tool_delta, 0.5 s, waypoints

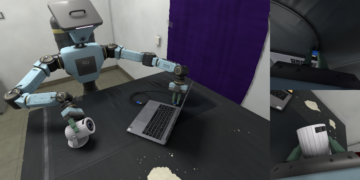R -295 556 545, 55 49 -68, -27 -67 -70, 81. L 234 618 821, -17 94 -30, 88 0 -47, 18. Camera 634, -3 53 85, 100 6 0

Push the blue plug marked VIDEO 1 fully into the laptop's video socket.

R500499501500500500490 L485500506500500500482
